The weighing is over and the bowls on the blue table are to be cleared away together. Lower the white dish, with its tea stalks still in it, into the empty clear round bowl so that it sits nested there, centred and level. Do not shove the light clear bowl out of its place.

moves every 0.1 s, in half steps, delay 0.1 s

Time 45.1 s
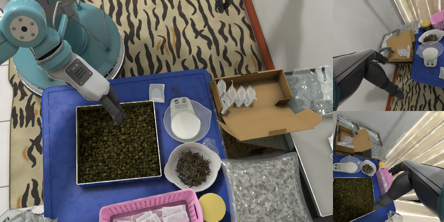C566 R468657323500600500582500442096t515488623i521606624m504606625e384629307 L529664403500600500418500558096t515512623i521394624m504394625e546635479

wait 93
R502500501
R504502505506502499500
R510506511512504496500
R515508518520508491500
R521508527526512488500
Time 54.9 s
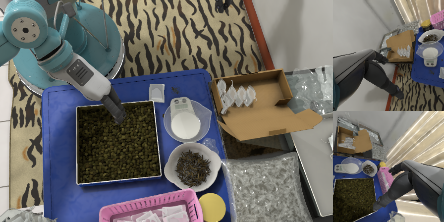C566 R469658324501600504581501441096t515488623i521606624m504606625e385629307 L529664403500600500418500558096t515512623i521394624m504394625e546635479

R527510533534514486500e506506501
R531510540542518486500e504506500
R534508544549522485500e506510501
R538506549556526485500e506516501
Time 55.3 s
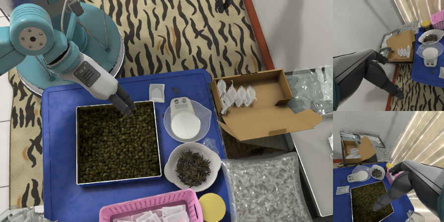C566 R475660332512596527575509434096t515488623i521606624m504606625e386631307 L529664403500600500418500558096t515512623i521394624m504394625e546634479

R541504551566532484500e505518503
R543498552574536487500e507520504
R544492551579538490500e507522504
R545486549586542494500e509524505
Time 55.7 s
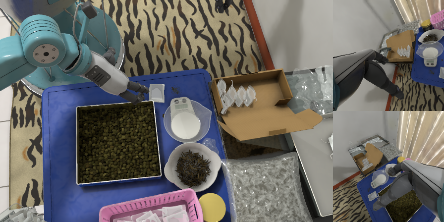C566 R484659344530572562561536429096t515488623i521606624m504606625e387635307 L529665404500600500418500558096t515512623i521394624m504394625e546635479

R547482543595546498500e507526507
R547480534601548504500e506526509
R548478520605550508500e508528510
R548478510610550512500e508528510
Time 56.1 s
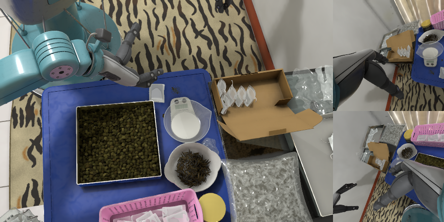C566 R495654354555521581541578452096t515488623i521606624m504606625e389640309 L529664403500600500418500558096t515512623i521394624m504394625e546634479

R546482498614550516500e505530510
R544488485619550520500e506530513
R539496475622548523500e505530515
R535508465624544524500e505532515
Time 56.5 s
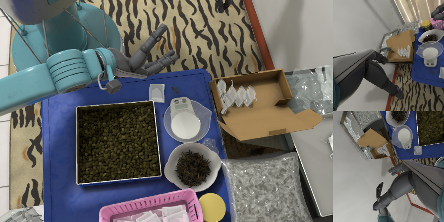C566 R506648353582472550523596517096t515488623i521606624m504606625e391646311 L529664403500600500418500558096t515512623i521394624m504394625e546634479

R533516457626542524500e504530517
R528526454626540524500e504530517
R523536451625538523500e503528518
R517548449621536521500e501530517
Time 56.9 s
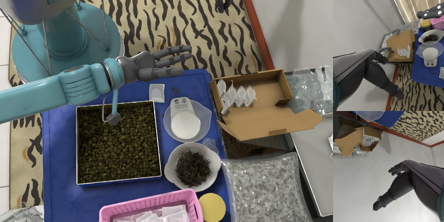C566 R514651343595469491524551582096t515488623i521606624m504606625e392653315 L529664403500600500418500558096t515512623i521394624m504394625e546634479

R512554451619536517500e500528519
R507560455615536512500e500526519
R501562456610534509500e500524519
R496566460605534506500e498522518
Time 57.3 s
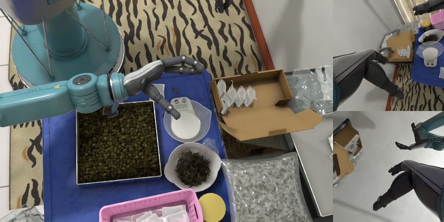C566 R517663331589508455546477586096t515488623i521606624m504606625e392659319 L529664403500600500418500558096t515512623i521394624m504394625e546634479

R493566463597534503500e498520518
R489564468587532500500e498520518
R487562471579530497500e497518517
R485558474570530496500e498516515
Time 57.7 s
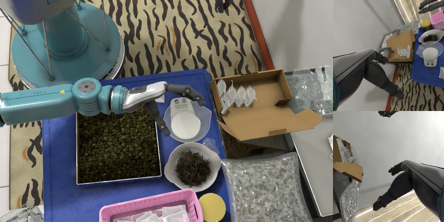C566 R515679323577545454563432538096t515488623i521606624m504606625e392664323 L529664404500600500418500558096t515512623i521394624m504394625e546634479

R483552478561528496500e499514513
R484546483553526495500e500512512
R485542486544524497500e500510512
R486532489535520496500e499508509
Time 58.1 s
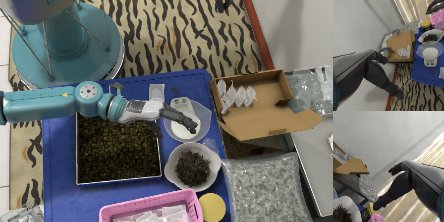C566 R511691318570562465564423490096t515488623i521606624m504606625e391667326 L529665403500600500418500558096t515512623i521394624m504394625e546635479

R489524491526514495500e499506506
R494518494518510497500e500506504
R497510498e501504503
R498504499503502499500
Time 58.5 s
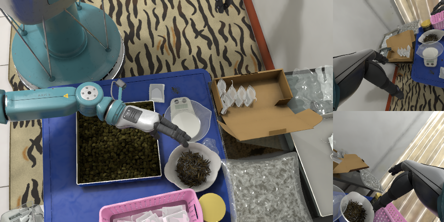C566 R509696317568568471559426467096t515488623i521606624m504606625e391668327 L529665403500600500418500558096t515512623i521394624m504394625e546635479

hold
hold
hold
R504516505501506506500t500504501i500497501m500496500
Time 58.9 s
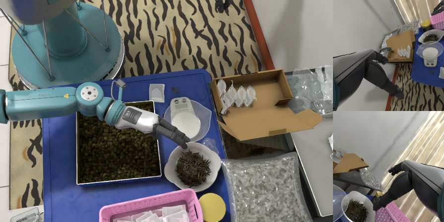C566 R509697316568568471559427465096t515488623i521606624m504606625e391669327 L529664403500600500418500558096t515512623i521394624m504394625e546635478

R508538510503512511500t500509501i500491501m500491500
R512560515501518517500t500511501i500489501m500488500
R515574518502522520500t500513500i500488500m500488500
R515578518503522518500t500512500i500489500m500488500e547532538
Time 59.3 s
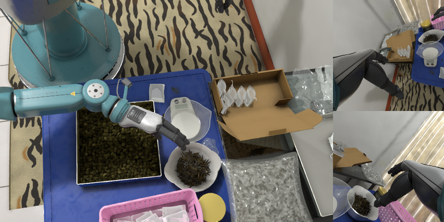C566 R510704318560573467561431460087t515496624i521597626m504598625e395672331 L529664403500600500418500558096t515512623i521394624m504394625e546635478

R510572513503518514500t500512500i500489500m500488500
R506554506502510508500t500514500i500488500m500488500
R501536503t500513500i500489500m500488500
R500518500t500511500i500488500m500488500
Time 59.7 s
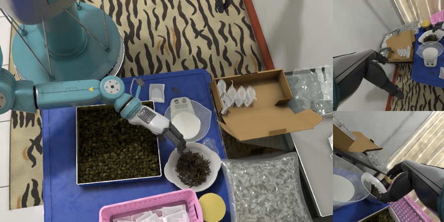C566 R512719320548579461562438451058t515510624i521584626m504584625e403678338 L529664403500600500418500558096t515512623i521394624m504394625e546634479

Rt500509500i500488500m500488500
Rt500509500i500488500m500488500
Rt500509500i500494500m500495500
Rt500503500i500496500m500495500
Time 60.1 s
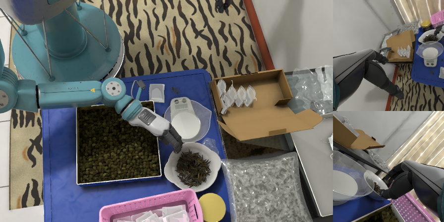C566 R512722321548579462562439451032t515523624i521569626m504569625e404679339 L529664404500600500418500558096t515512623i521394624m504394625e546634479

Rt500504500i500498500m500498500
Rt500504499i500495499m500497499
Rt500501500i500499500m500499500
Rt500501500
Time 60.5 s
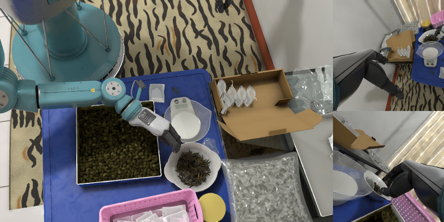C566 R512722321548579462562439451021t515528624i521565626m504565625e404679339 L529664404500600500418500558096t515512623i521394624m504394625e546634479

hold
hold
hold
hold
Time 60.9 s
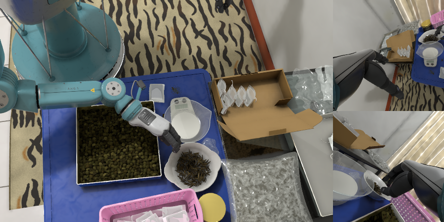C566 R512722321548579462562439451020t515529624i521564626m504565625e404679339 L529664404500600500418500558096t515512623i521394624m504394625e546634479

hold
hold
hold
hold
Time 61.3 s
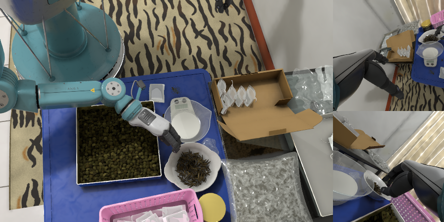C566 R512722320548579462562439451020t515529624i521564626m504565625e404679339 L529664404500600500418500558096t515512623i521394624m504394625e546634479

hold
hold
hold
hold
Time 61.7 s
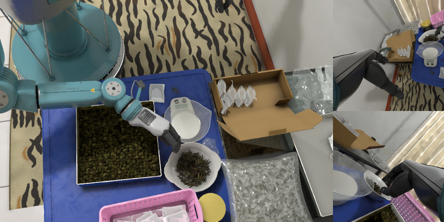C566 R512722320548579462562439451020t515529624i521564626m504565625e404679339 L529664404500600500418500558096t515512623i521394624m504394625e546634479

hold
hold
hold
hold
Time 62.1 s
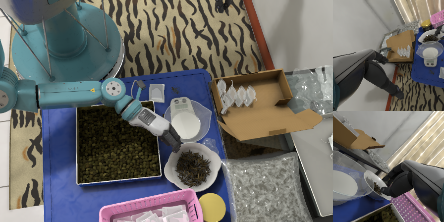C566 R512722320548579462562439451020t515529624i521564626m504565625e404679339 L529664404500600500418500558096t515512623i521394624m504394625e546634479

hold
hold
hold
hold
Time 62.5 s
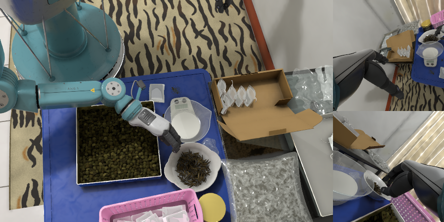C566 R512722321548579462562439451020t515529624i521564626m504565625e404679339 L529664404500600500418500558096t515512623i521394624m504394625e546634479

hold
hold
hold
hold
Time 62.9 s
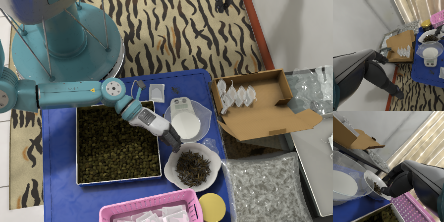C566 R512722321548579462562439451020t515529624i521564626m504565625e404679339 L529664404500600500418500558096t515512623i521394624m504394625e546634479

hold
hold
hold
hold
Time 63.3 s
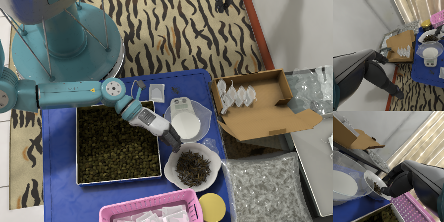C566 R512722321548579462562439451020t515529624i521564626m504565625e404679339 L529664404500600500418500558096t515512623i521394624m504394625e546634479

hold
hold
hold
hold
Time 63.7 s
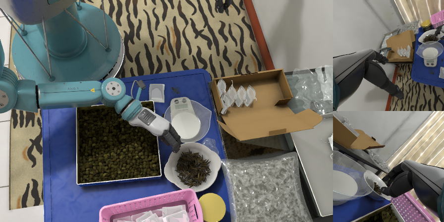C566 R512722321548579462562439451020t515529624i521564626m504565625e404679339 L529664404500600500418500558096t515512623i521394624m504394625e546634479

hold
hold
hold
hold
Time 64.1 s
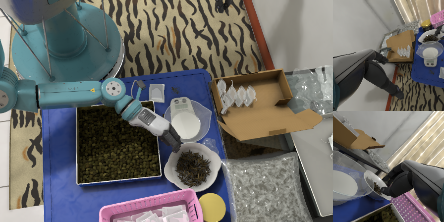C566 R512722321548579462562439451020t515529624i521564626m504565625e404679339 L529664404500600500418500558096t515512623i521394624m504394625e546634479

hold
hold
hold
hold
